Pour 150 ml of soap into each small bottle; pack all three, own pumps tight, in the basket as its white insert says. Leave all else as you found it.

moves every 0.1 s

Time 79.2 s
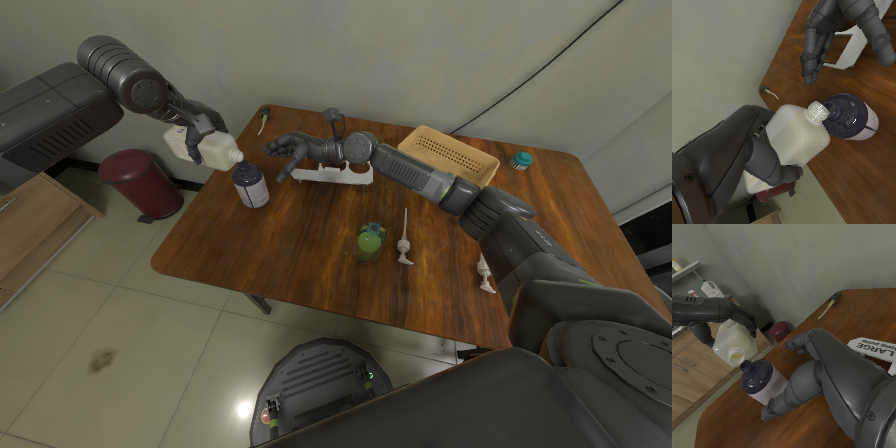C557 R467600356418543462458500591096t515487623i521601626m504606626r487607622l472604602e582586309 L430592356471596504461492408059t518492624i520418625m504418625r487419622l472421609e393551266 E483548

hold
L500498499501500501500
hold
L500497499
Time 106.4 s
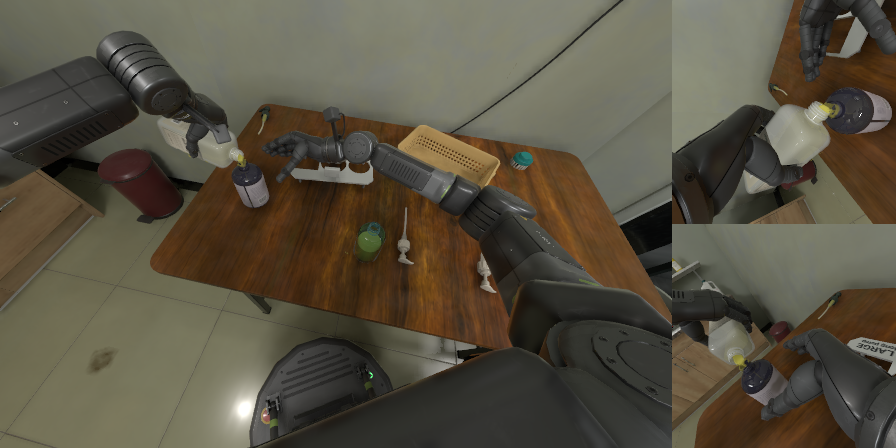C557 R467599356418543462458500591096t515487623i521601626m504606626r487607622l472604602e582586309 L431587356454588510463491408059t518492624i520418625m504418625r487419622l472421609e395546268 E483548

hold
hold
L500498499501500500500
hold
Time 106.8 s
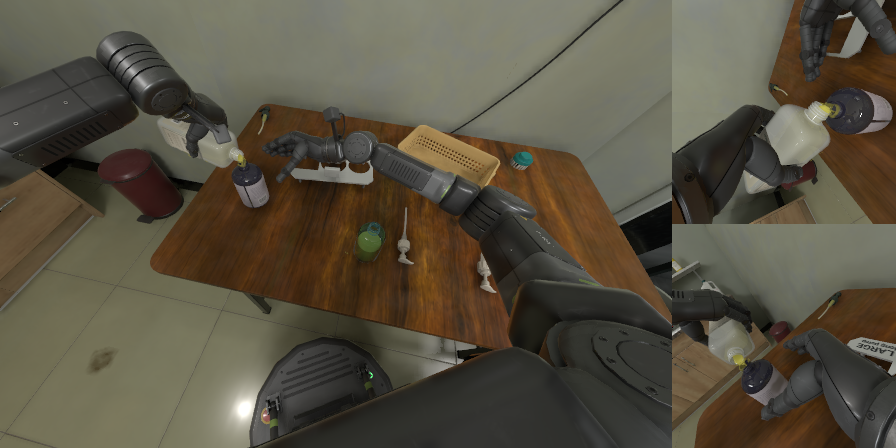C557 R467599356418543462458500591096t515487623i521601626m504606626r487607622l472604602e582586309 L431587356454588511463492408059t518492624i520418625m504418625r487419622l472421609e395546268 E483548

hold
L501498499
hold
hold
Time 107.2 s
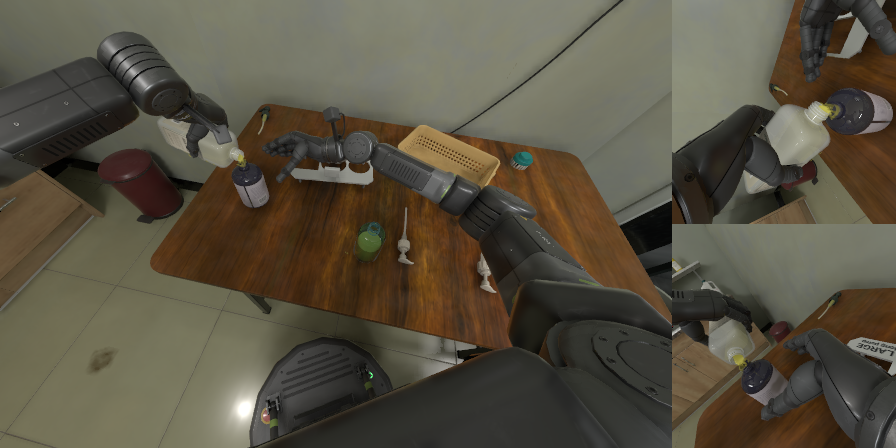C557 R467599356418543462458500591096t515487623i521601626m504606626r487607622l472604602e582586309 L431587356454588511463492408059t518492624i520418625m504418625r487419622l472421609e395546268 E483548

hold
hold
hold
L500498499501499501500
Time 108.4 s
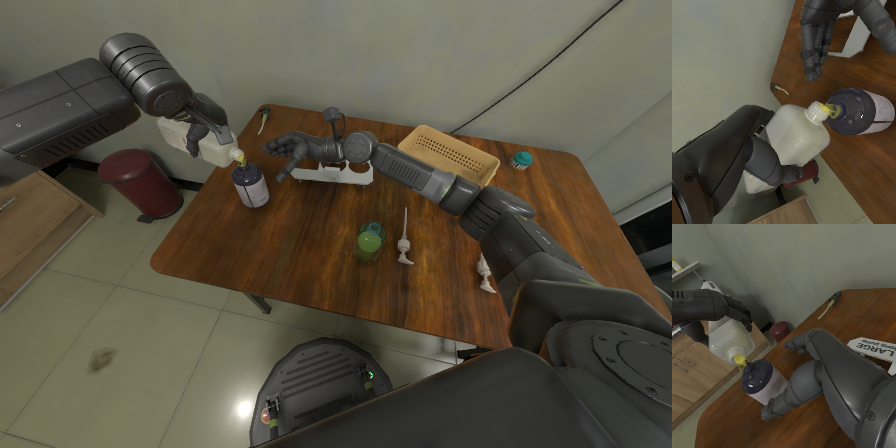C557 R467599356418543462458500591096t515487623i521601626m504606626r487607622l472604602e582586309 L431586356453588511464492407059t518492624i520418625m504418625r487419622l472421609e395546268 E483548

hold
hold
hold
L500498499499500499500
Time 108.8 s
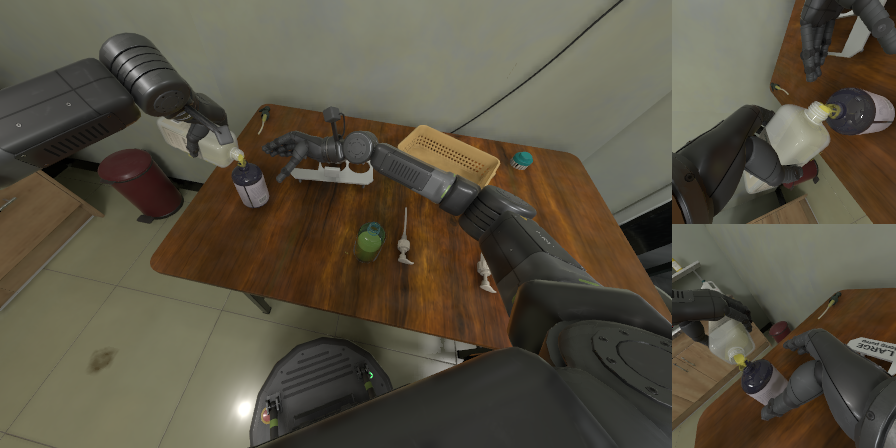C557 R467599356418543462458500591096t515487623i521601626m504606626r487607622l472604602e582586309 L431586356453588511464492407059t518492624i520418625m504418625r487419622l472421609e395546268 E483548

L500499499499501497500
L499500499498501495500
L498501499497500492500
L497501499496500489500
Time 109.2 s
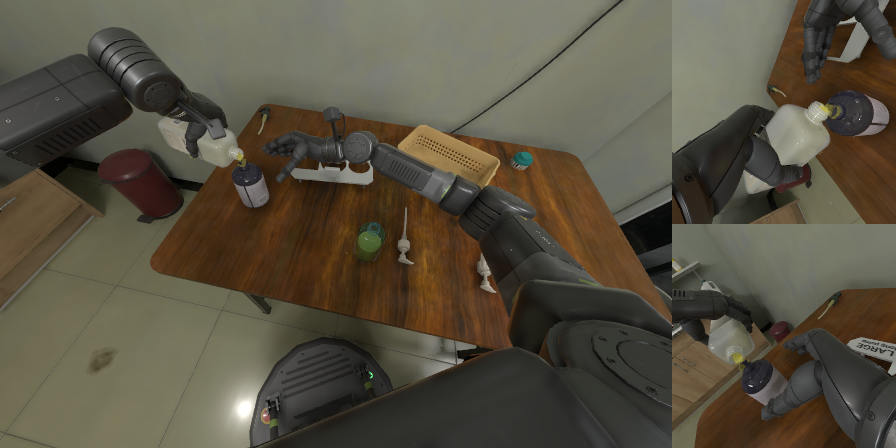C557 R467599356418543462458500591096t515487623i521601626m504606626r487607622l472604602e582586309 L431587356461592508463492408059t518492624i520418625m504418625r487419622l472421609e394547267 E483548

L497503500495500486500
L496502500495500484500
L496502500494500484500e498506498
L496501500495500485500e498505498
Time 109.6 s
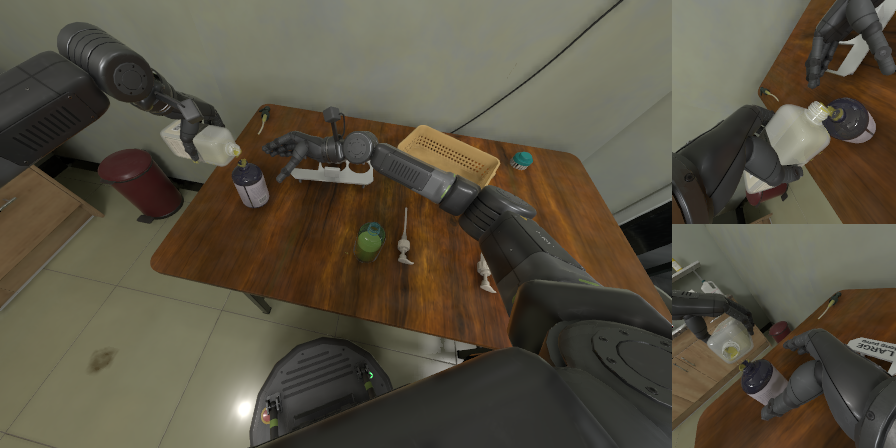C557 R467599356418543462458500591096t515487623i521601626m504606626r487607622l472604602e583586309 L430589356481598501461493408059t518492624i520418625m504418625r487419622l472421609e393550266 E483548

L497500500495500487500
L497500500497500490500
L499500500498500494500
L500499499499500497500
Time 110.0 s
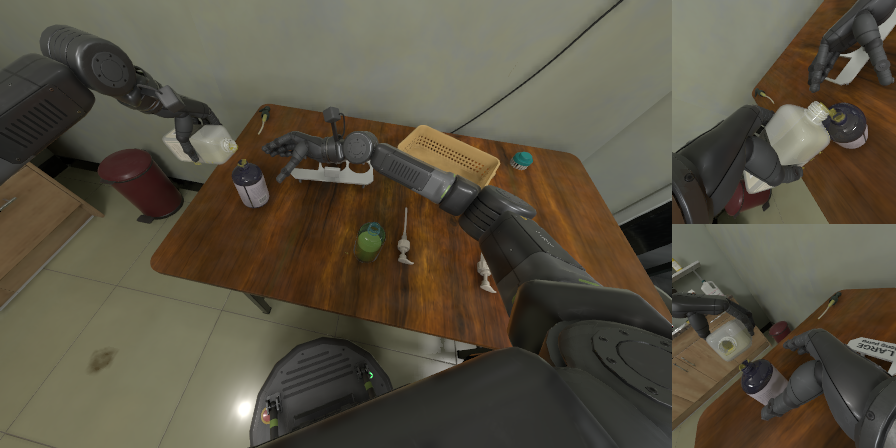C557 R467599356418543462458500591096t515487623i521601626m504606626r487607622l472604602e583586309 L430590356493600496460494409059t518492624i520418625m504418625r487419622l472421609e392552265 E483548

L501498499
hold
hold
hold
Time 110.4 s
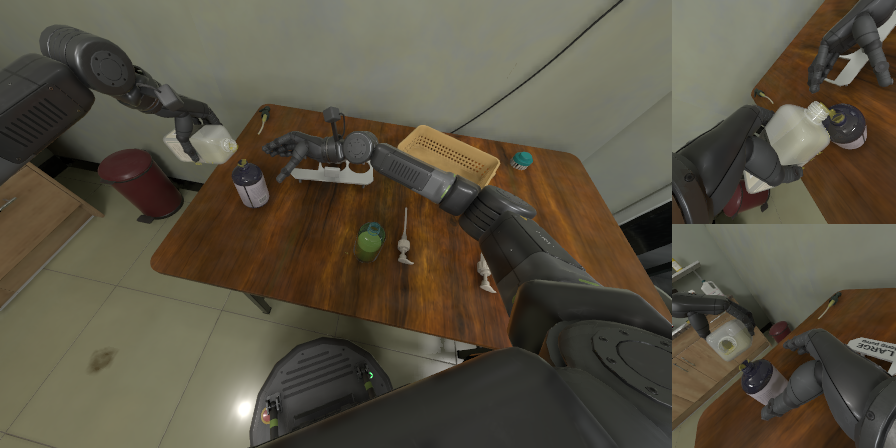C557 R467599356418543462458500591096t515487623i521601626m504606626r487607622l472604602e583586309 L430590356494600496460494409059t518492624i520418625m504418625r487419622l472421609e392552265 E483548

hold
hold
hold
hold
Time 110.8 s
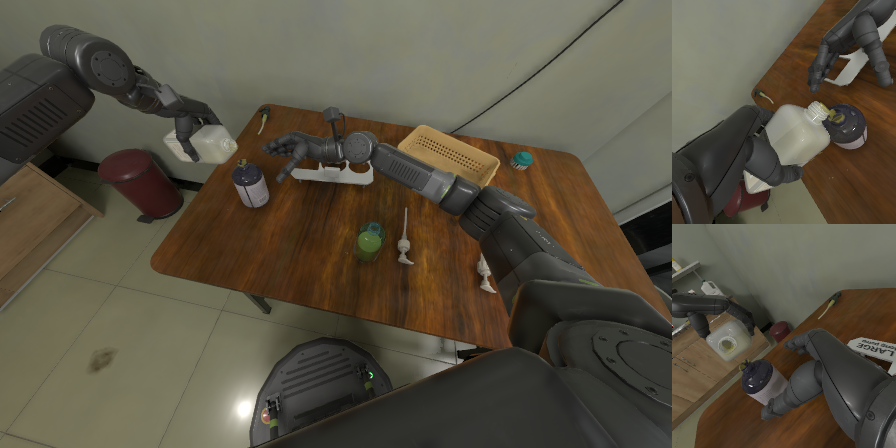C557 R467599356418543462458500591096t515487623i521601626m504606626r487607622l472604602e583586309 L430590356494600496460494409059t518492624i520418625m504418625r487419622l472421609e392552265 E483548

L500497498
L502493496500500499500
L504487494499500496500
L508477489497500493500
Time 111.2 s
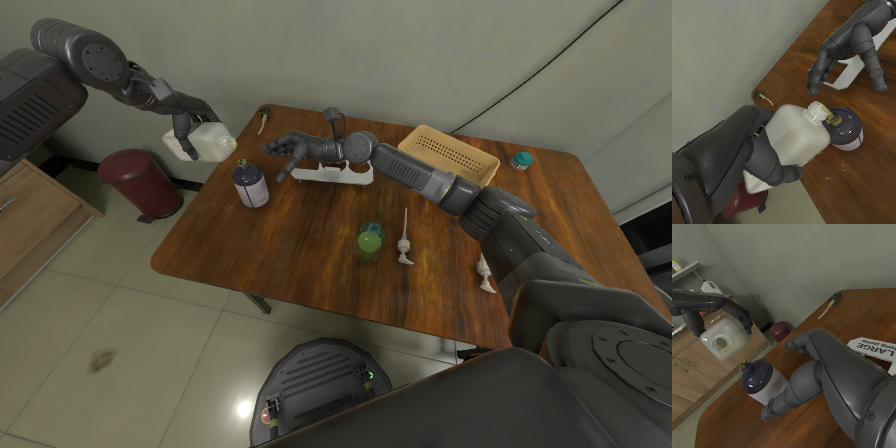C557 R467599356418543462458500591096t515487623i521601626m504606626r487607622l472604602e583586309 L431587355497600495460495409059t518492624i520418625m504418625r487419622l472421609e392552265 E483548

L510468485496500490500
L514459480495500487500
L515456478494500484500
L517457476494500483500e495490494
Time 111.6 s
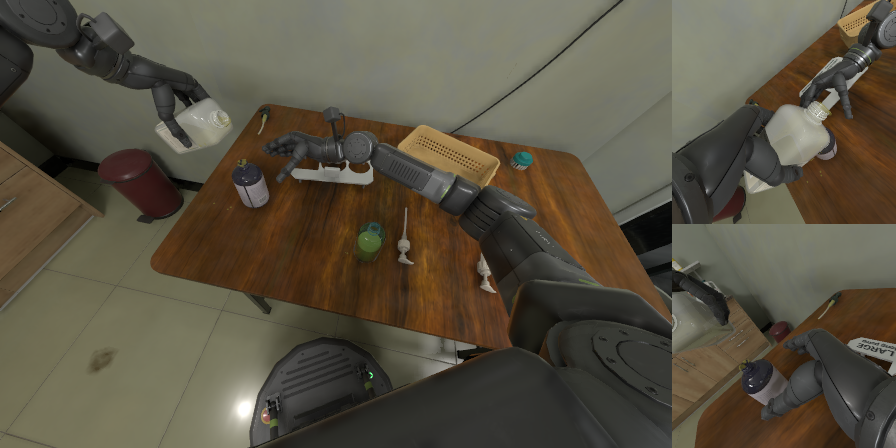C557 R467599356418543462458500591096t515487623i521601626m504606626r487607622l472604602e583586309 L437571347516598488459496409059t518492624i520418625m504418625r487419622l472421609e390549263 E483548

L518465475494500483500
L520476473494500483500
L520486472493500482500
L521494471493500482500
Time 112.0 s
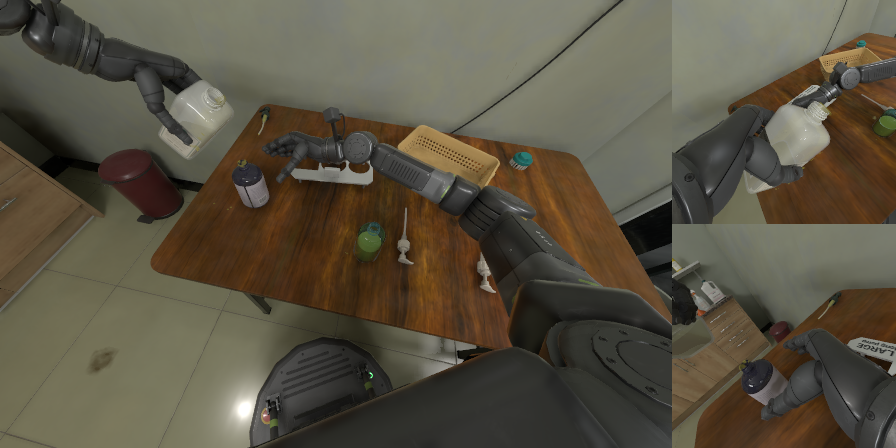C557 R467599356418543462458500591096t515487623i521601626m504606626r487607622l472604602e582586309 L446563336539590480458498409059t518492624i520418625m504418625r487419622l472421609e387549260 E483548

L521498470493500482500
L523500469493500482500
L523501470493500481500e490520484
L522504471493500482500e490520482
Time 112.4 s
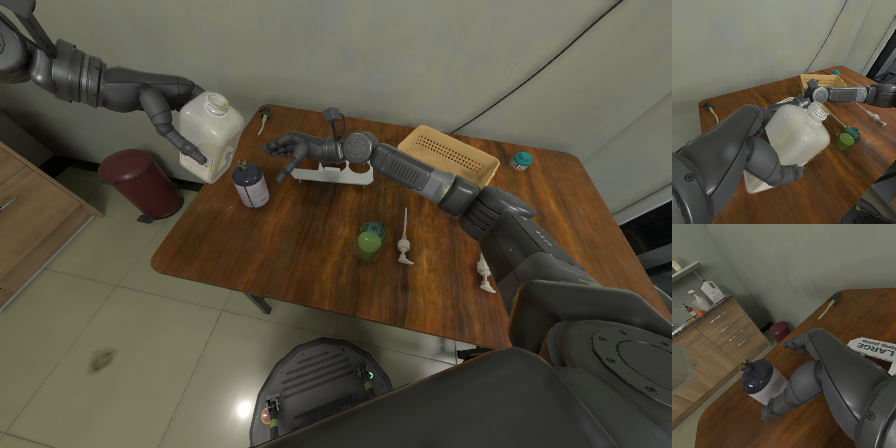C557 R467599356418543462458500591096t515487623i521601626m504606626r487607622l472604602e582586309 L456563324561575472458501409059t518492624i520418625m504418625r487419622l472421609e382557253 E483548

L521509471493500483500e491523481
L519518474494500484500e493528481
L518528476495500484500e495531480
L516539478495500485500
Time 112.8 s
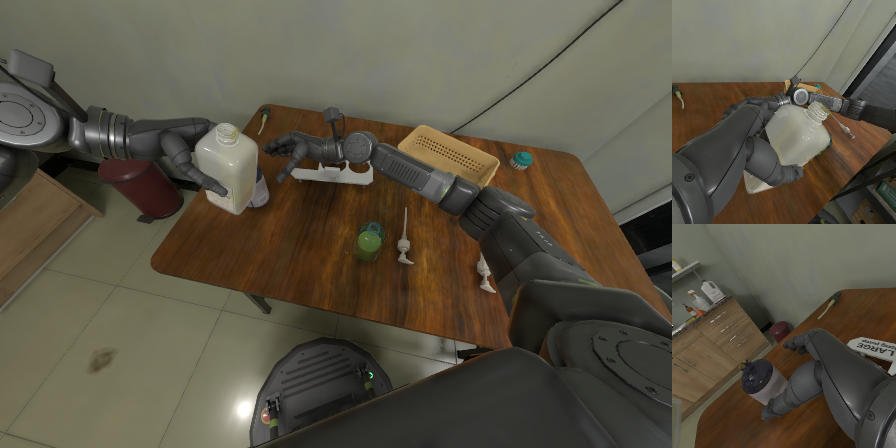C557 R467599356418543462458500591096t515487623i521601626m504606626r487607622l472604602e582586309 L464571314576557467458503409059t518492624i520418625m503418625r487419622l472421609e379568245 E483548

L515546480495501487500
L515551481495501487500
L514550482495500487500
L512546484496500489500
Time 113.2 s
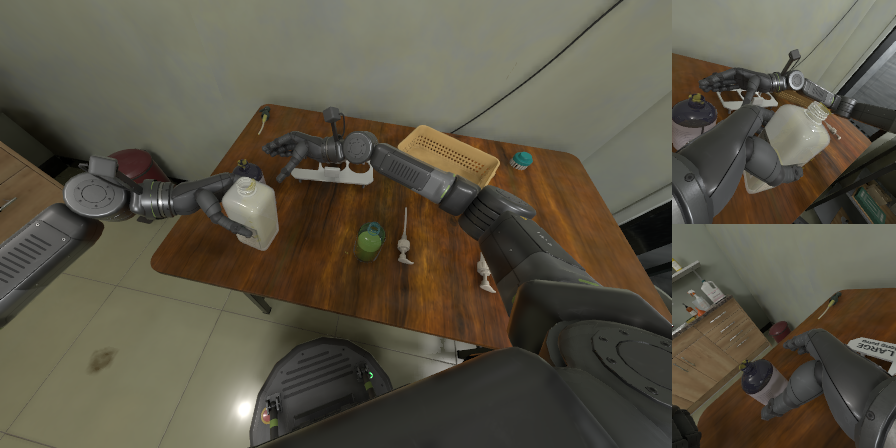C557 R467599357418543462458500591096t515487623i521601626m504606626r487607622l472604602e582586309 L470591307584539463459504409059t518492624i520418625m503418625r487419622l472421609e380583236 E483548

L510541486497500492500e508527485
L508532490498500494500e507519490
L505524494498500496500
L502516497
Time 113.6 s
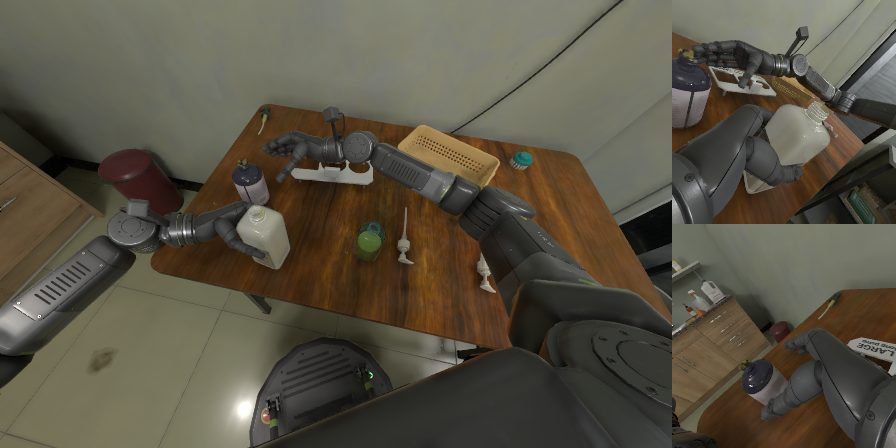C557 R467599357418543462458500591096t515487623i521601626m504606626r487607622l472604602e582586310 L473603303587531462459505409059t518492624i520418625m503418625r487419622l472421609e383592231 E483548

L501511498
L500507499
L500504500
L500501500
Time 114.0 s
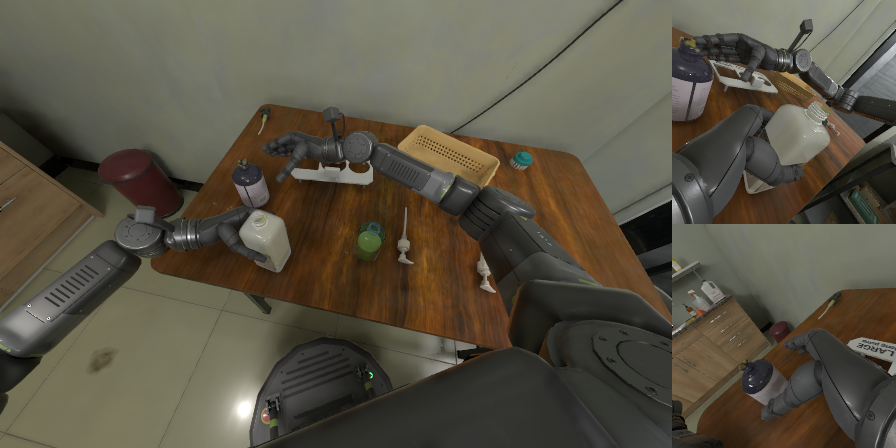C557 R467599357418543462458500591096t515487623i521601626m504606626r487607622l472604602e582586310 L473606303587531462459505409059t518492624i520418625m503418625r487419622l472421609e384594231 E483548

hold
hold
L501499499t500478498i500511499m500506499r500502500l500501500
Lt500499500i500501500m500501500r500501500l500500501
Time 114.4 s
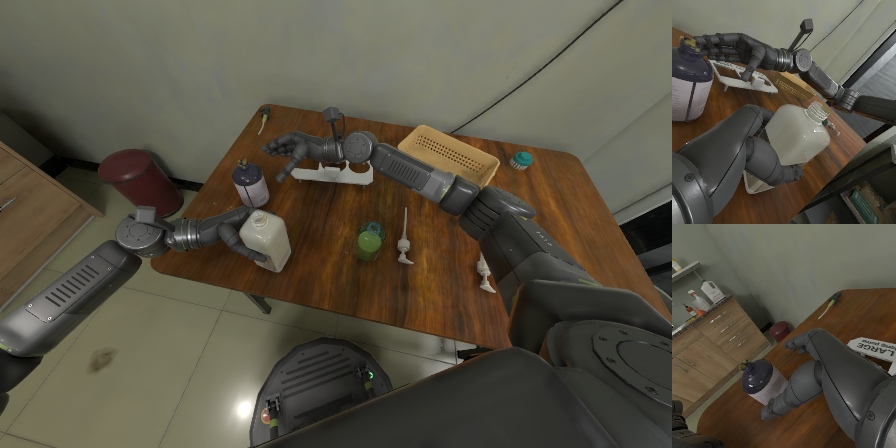C557 R467599357418543462458500591096t515487623i521601626m504606626r487607622l472604602e582586310 L473606303587531462459505409060t518493624i520418625m503418626r487419622l472421609e384594231 E483548

Lt500501500i500499500m500499500r500499500l500499500
Lt500501500i500498500m500498500r500498500l500498500
Lt501500500i500498500m500498500r500497500l500497499
Lt500501500i500497500m500497500r500497500l500497500
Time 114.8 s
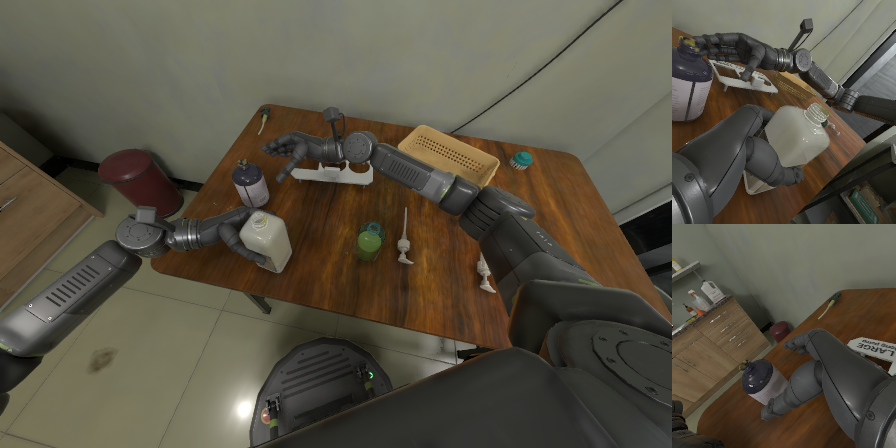C557 R467599357418543462458500591096t515487623i521601626m504606626r487607622l472604602e582586310 L473606303587531462459505409066t518496624i520415625m503415626r487416622l472418609e384594231 E483548

Lt499506500i500492500m500492500r500492500l500489499
L500499499t498510500i500487500m501488500r500487500l500485497
Lt498512500i501486500m501484500r501484500l500484494
Lt499511498i501489499m501485499r501484500l500489494
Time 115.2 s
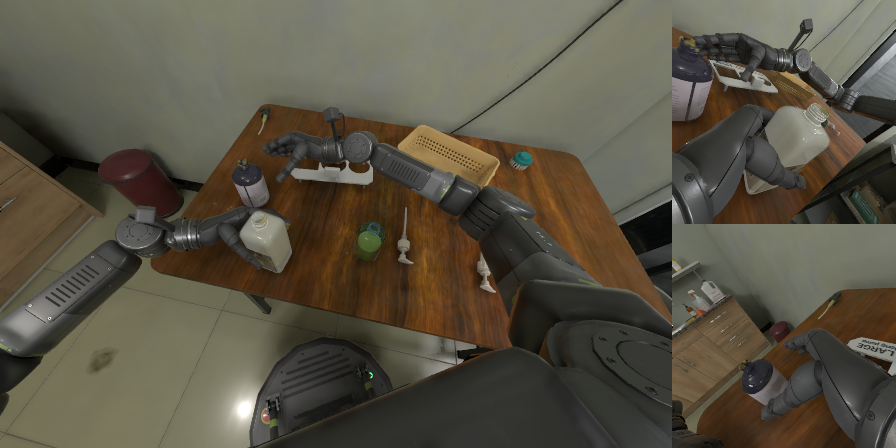C557 R467599357418543462458500591096t515487623i521601626m504606626r487607622l472604602e582586310 L473606303587531462459505409093t516507624i521400625m504400626r487401622l472402606e384594231 E483548

Lt499507499i501492499r501491500l500492496
Li500496499m500496500r500495500
hold
hold
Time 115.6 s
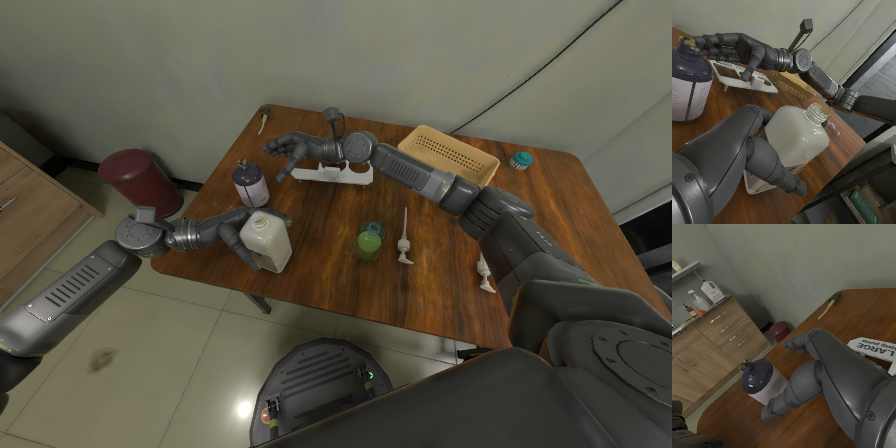C557 R467599357418543462458500591096t515487623i521601626m504606626r487607622l472604602e582586310 L473606303587531462459504409096t515513623i521394624m504394626r488393622l472396602e384594231 E483548

hold
hold
hold
hold
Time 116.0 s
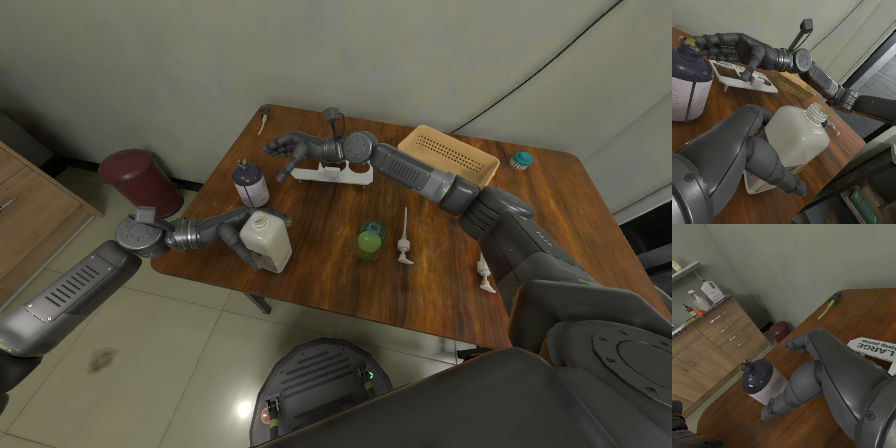C557 R467599357418543462458500591096t515487623i521601626m504606626r487607622l472604602e582586310 L473606303587531462459504409096t515512623i521394624m504394626r488393622l472396602e384594231 E483548

hold
hold
hold
L499499500
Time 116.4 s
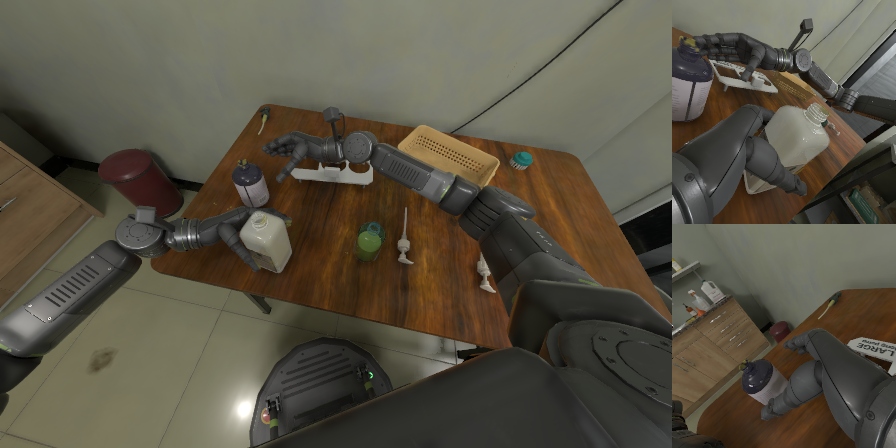C557 R467599357418543462458500591096t515487623i521601626m504606626r487607622l472604602e582586310 L473606303587531462459504409096t515512623i521394624m504394626r488393622l472396602e384594231 E483548

L497497501
L492496503
L486494505
L480492508
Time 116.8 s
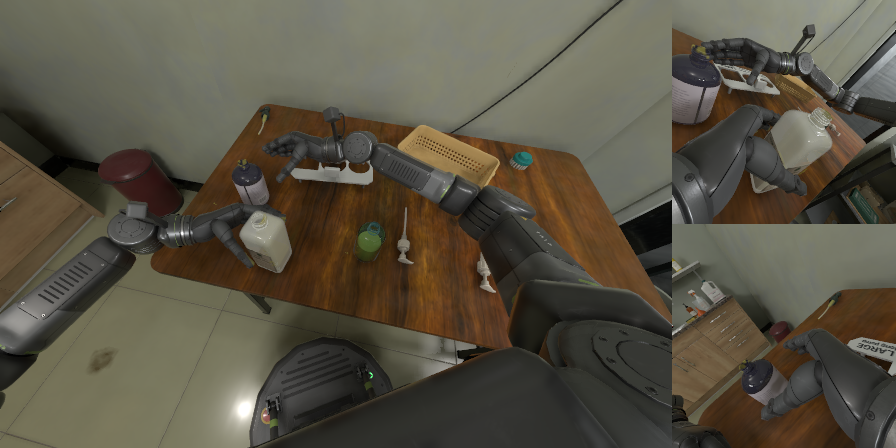C557 R467599357418543462458500591096t515487623i521601626m504606626r487607622l472604602e582586310 L469605305587531462459505409096t515512623i521394624m504394626r488393622l472396602e384594231 E483548

L476490510
L473489511
L473489511
L476490510
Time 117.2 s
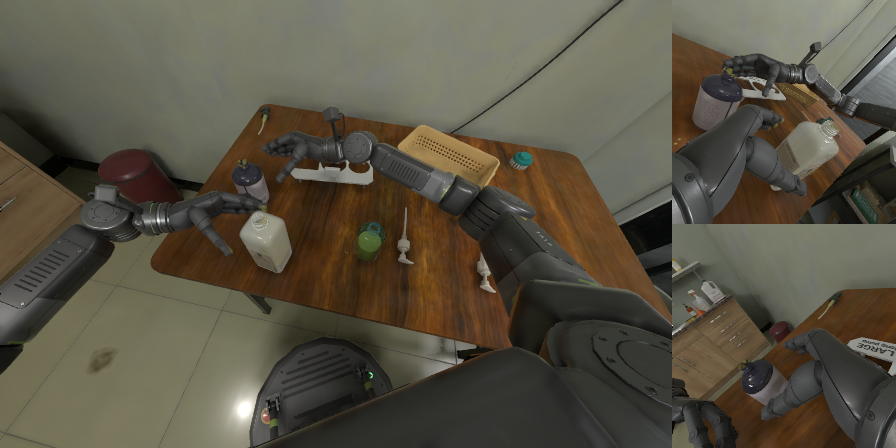C557 R467599357418543462458500591096t515487623i521601626m504606626r487607622l472604602e582586310 L458601310587531462459504409096t515512623i521394624m504394626r488393622l472396602e383591232 E483548

L481492508
L488494505
L493496502
hold
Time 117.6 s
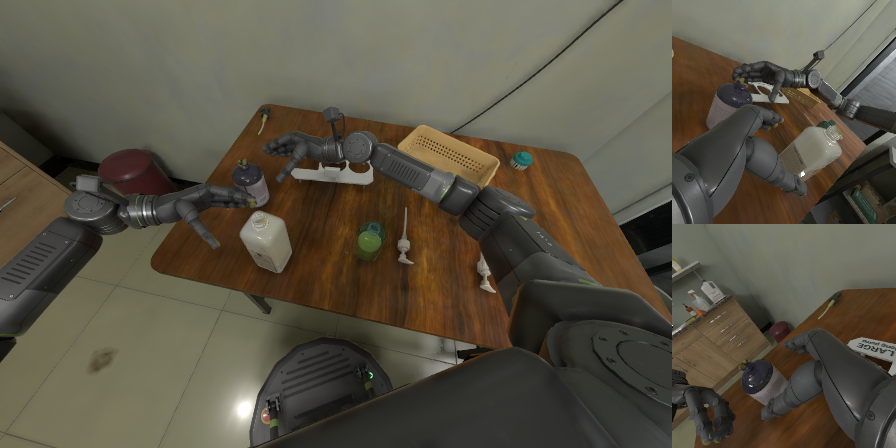C557 R467599357418543462458500591096t515487623i521601626m504606626r487607622l472604602e582586310 L453599312587531462459505409096t515512623i521394624m504394626r488393622l472396602e382590233 E483548

hold
hold
hold
hold
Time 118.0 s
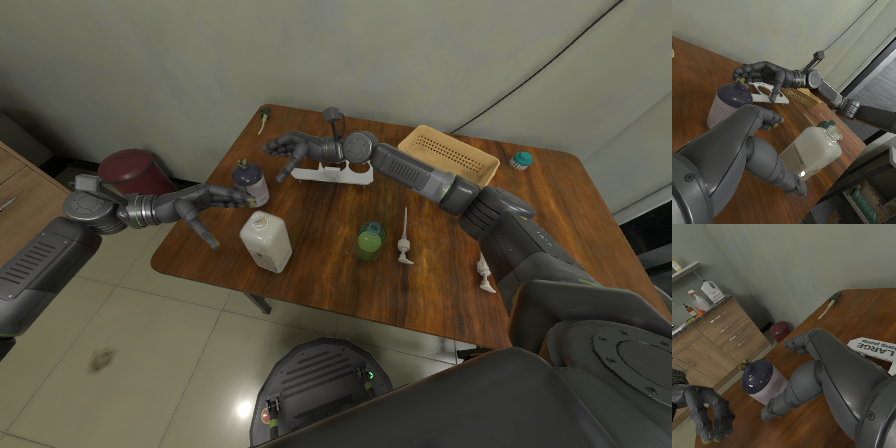C557 R467599357418543462458500591096t515487623i521601626m504606626r487607622l472604602e582586310 L453599312587531462459505409096t515512623i521394624m504394626r488393622l472396602e382590233 E483548

L501499500
hold
hold
L501499499
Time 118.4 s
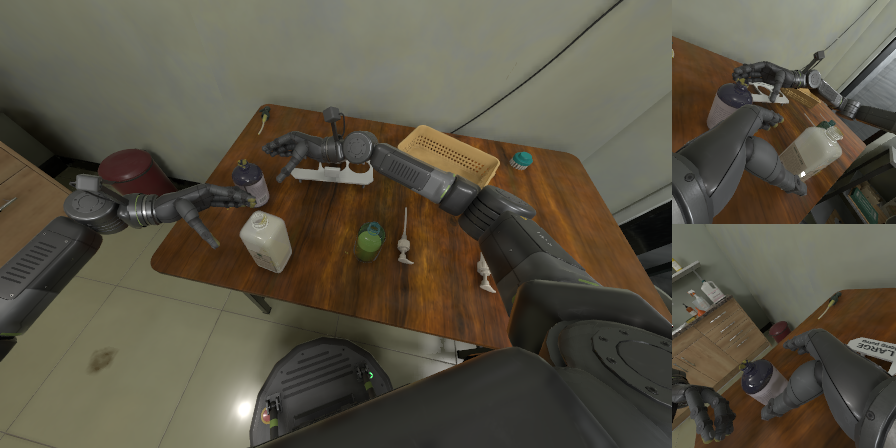C557 R467599357418543462458500591096t515487623i521601626m504606626r487607622l472604602e582586310 L453599312587531462459504409096t515512623i521394624m504394626r488393622l472396602e382590233 E483548

hold
hold
R501498499
R501493499e497499498 L501494499501500500500e504500500
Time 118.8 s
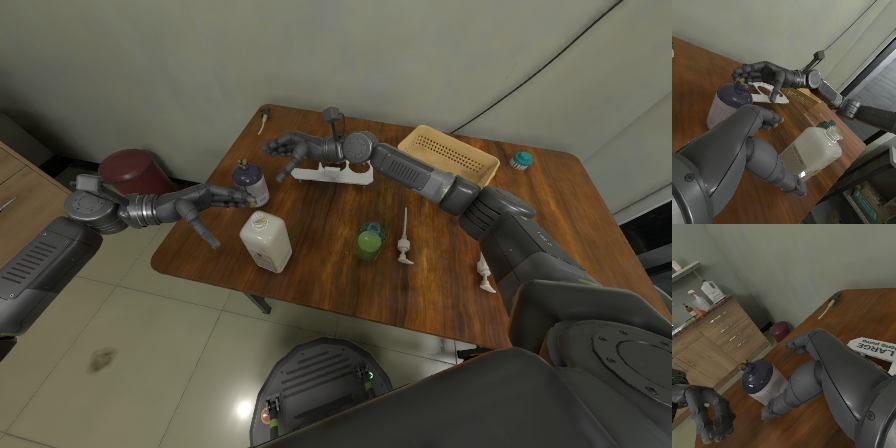C557 R467599357418543462458500591096t515487623i521601626m504606626r487607622l472604602e582586310 L453599312587531462459505409096t515512623i521394624m504394626r488393622l472396602e382590233 E483548

R501485499e494498493 L501486499e509499499
R500477498501499501500e490494490 L501478499e514495498
R500474498e489490489 L501474498e516492499
R500470498e489487490 L500470499e515489500
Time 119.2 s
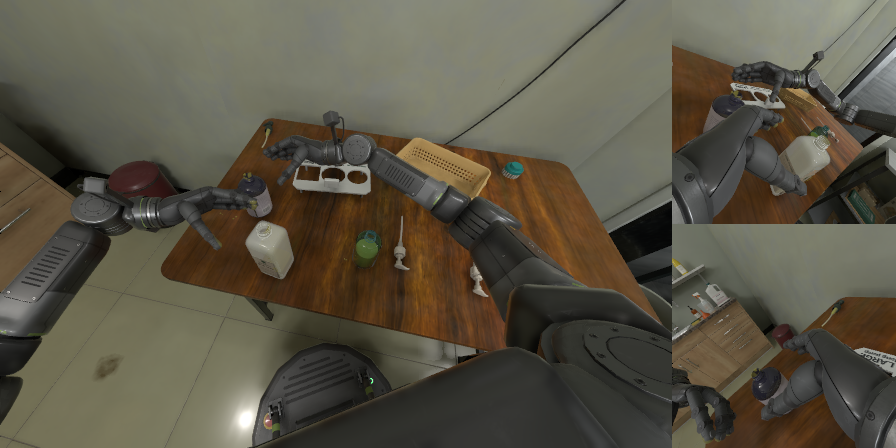C555 R466594360418542462457498590096t515487623i521601626m504606626r487607622l472604602e578588310 L452594316587532462459505409096t515512623i521394624m504394626r488393622l472396602e385592236 E483548

R501473499e490485491 L500473499e513486500
R501477499e491484491 L501477500e512484500
R500479500e491483492 L501479500e512483500
R500478499e491483492 L501478499e511483500
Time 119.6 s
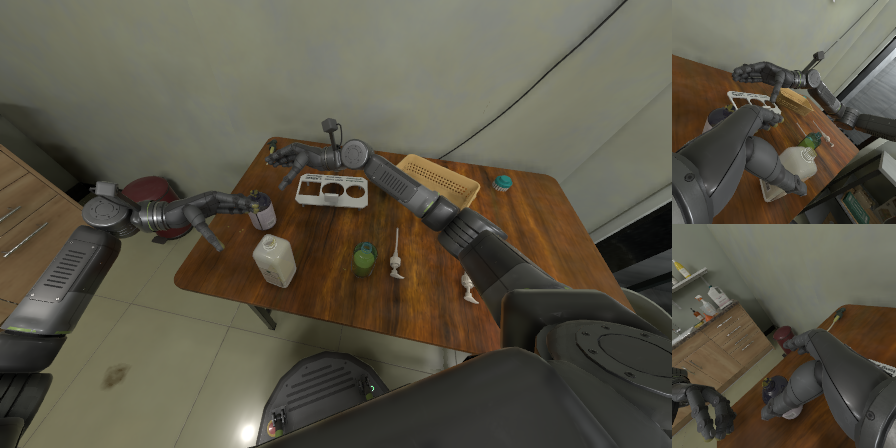C553 R460598369417542463458499591096t515487623i521601626m504606626r487607622l472604602e569595314 L446598325587532461458505410096t515512623i521394624m504394626r488393622l472396602e383600246 E483548

R500477499e492482493 L500477499e511483500
R501479499e492482493 L500478499e510483500
R500479500e492482493 L501478500e510482501
R501479500e491483493 L501479499e510483501
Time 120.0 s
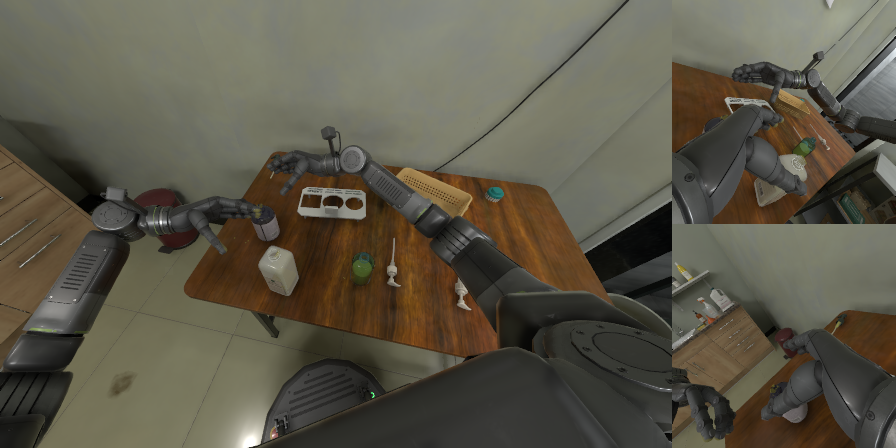C551 R460598371418542461456499590096t515487623i521601626m504606626r487607622l472604602e567596316 L447598326588532463460505409096t515512623i521394624m504394626r488393622l472396602e390601246 E483548

R500478500e490484493 L501479500e511484501
R500481499e490486492 L500481500e512485501
R500487499e490487491 L501486499e513487501
R501494499499500499500e491495493 Le511494501
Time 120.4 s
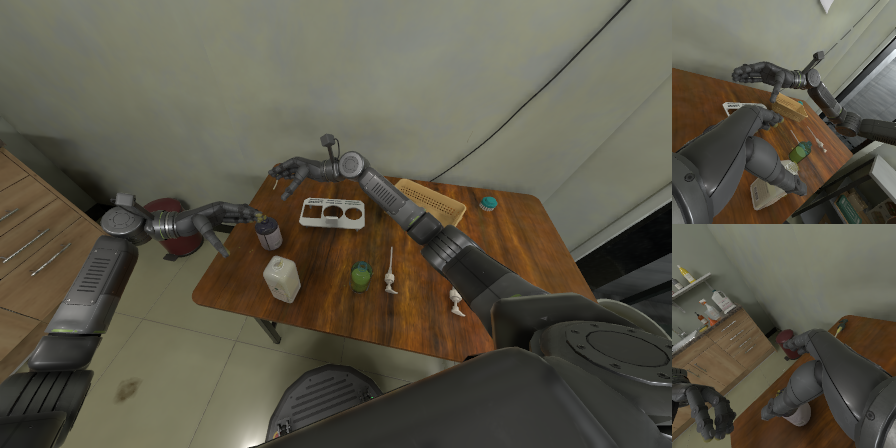C549 R459601375418542462457499590096t515487623i521601626m504606626r487607622l472604602e562600315 L446601330587532463459505409096t515512623i521394624m504394626r488393622l472396602e393604251 E483548

hold
L500500499499500500500
L500497500
hold
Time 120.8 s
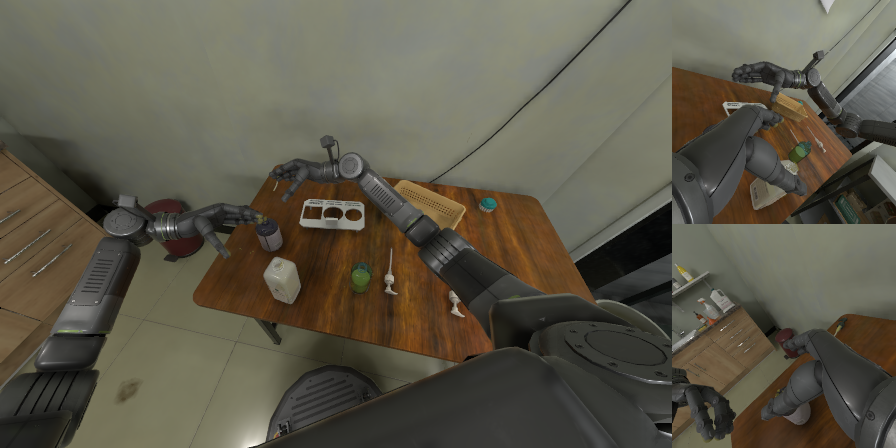C549 R460602377418543461457500590096t515487623i521601626m504606626r487607622l472604602e562600316 L447602332587531463459505409096t515512623i521394624m504394626r488393622l472396602e396605252 E483548

hold
hold
Rr500495501
Ri501505499m501500500r500471499l501485506
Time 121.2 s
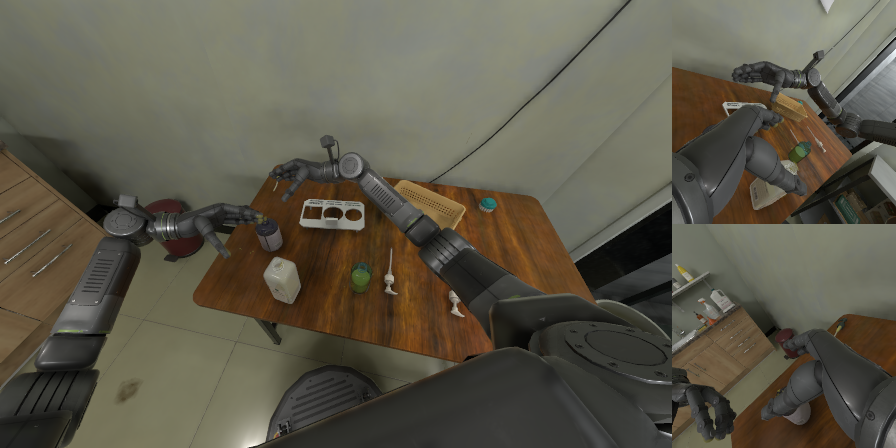C549 R460602377418543461457500590096t515487623i521601626m504606626r487603622l472604602e562600317 L447602332587531463459505409096t515512623i521394624m504394626r488393622l472396602e396605253 E483548

Ri502505499m502500500r501440477l505454502
Rr502442451l507437478
Rr504468450l506453454
Ri501501500r502494470l504481459
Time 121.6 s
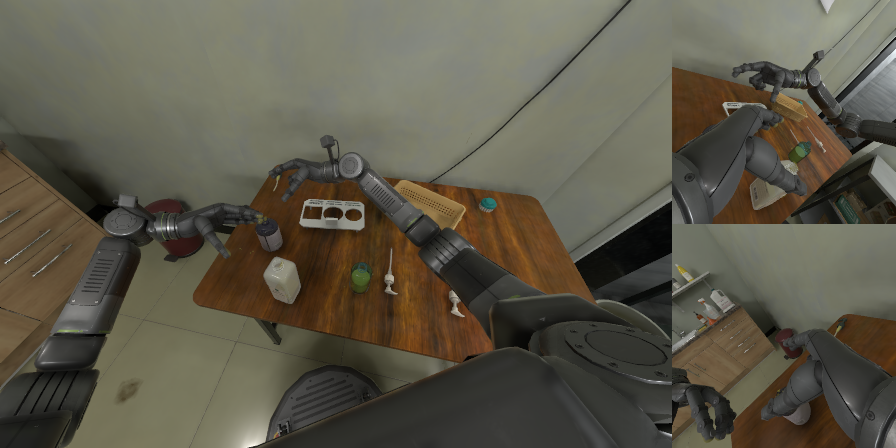C549 R460602377418543461457500590096t515488623i523604625m506606626r490541574l478537573e562600317 L447602332587531463459505409096t515512623i521394624m504394626r488393622l472396602e396605253 E483548

Rr500499491l501499480
Rr500500498l500501493
R501499499501501500500t500509502i500495501m500496500r500499496l501501496
R503500499501501498500t500515501i500489501m500490499
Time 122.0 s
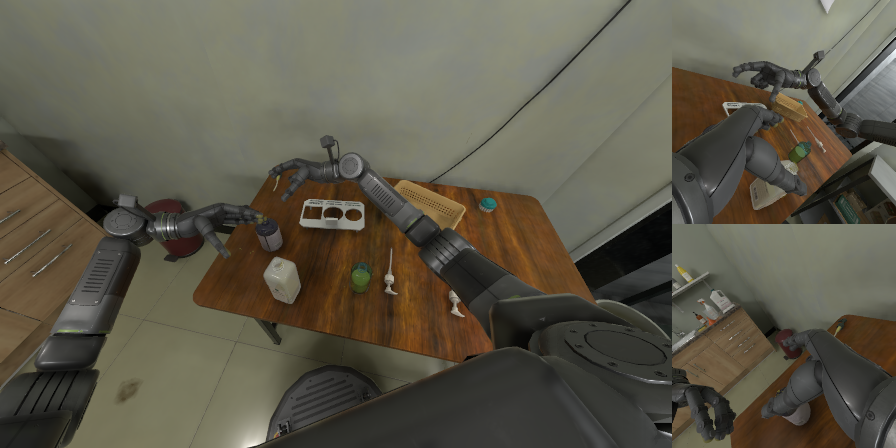C549 R461602377418543462458499591096t515492624i524602625m506604626r490540567l479539560e562600316 L447602332587531463459505409096t515512623i521394624m504394626r488393622l472396602e396605252 E483548

R507503500501502495500t500515501i500486501m500489500
R511506501501504491500t500511500i500488500m500488500
R514509501502505488500t500511500i500489500m500487500
R517511501503506485500t500513500i500489500m500488500
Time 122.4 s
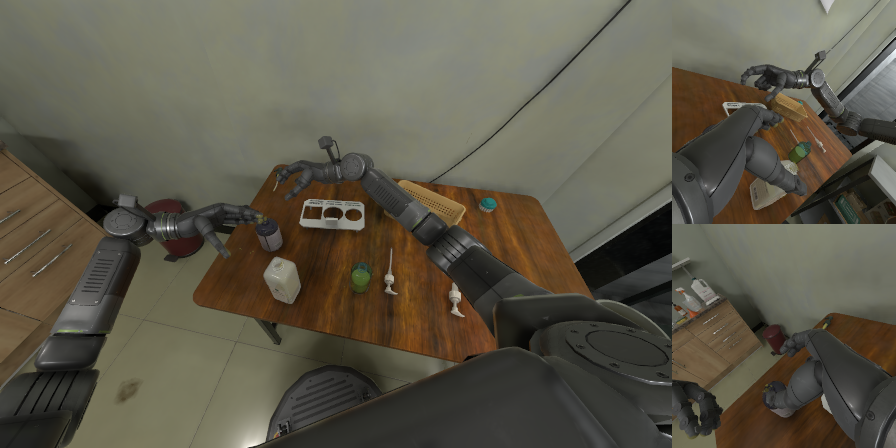C549 R465606378423554467463503593063t515509625i524586626m506588625r490540566l479539560e566599317 L447602332587531463459505409096t515512623i521394624m504394626r488393622l472396602e396605252 E483548

R519513501504507483500t500512500i500489500m500488500
R520513501504507482500t500509500i500489500m500488500
R519513501503507482500t500501500i500499500m500499500
R519513502503507482500t500498500i500499500m500499500
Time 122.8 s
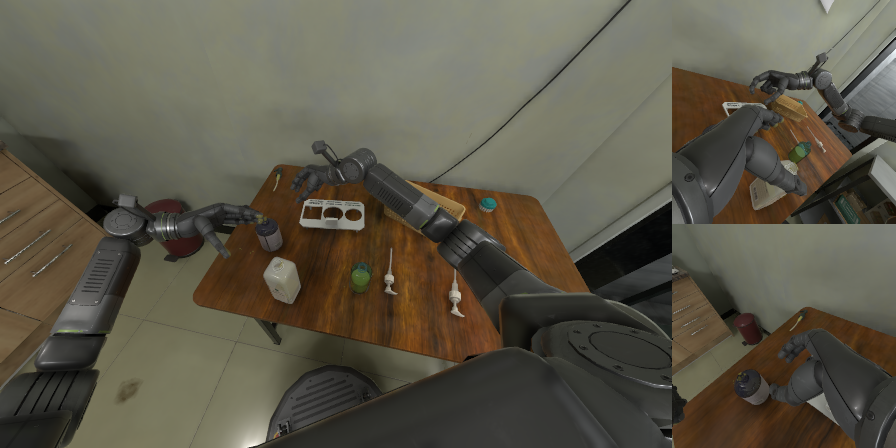C549 R473612379436573477473506596045t515518625i524577626m506578625r490540566l479539560e571596318 L447602332587531463459505409096t515512623i521394624m504394626r488393622l472396602e396605253 E483548

R519514502503507482500t500502500i500497500m500496500
R519513502504507482500t500506499i500495499m500495499l500500499
R518514501504507482500t500501500i500498500m500499500l500499500
R518515501503507482500t500501500i500499500m500499500
